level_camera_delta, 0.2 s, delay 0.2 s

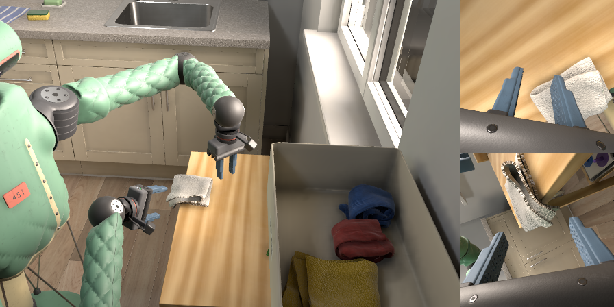R -182 884 1045, 50 44 75, -24 90 -37, 74. L 9 848 1150, -1 100 0, -79 0 -62, 34. Camera 933, 1 56 83, 100 -3 0

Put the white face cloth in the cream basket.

R508507514500500500515 L513499498499510499500
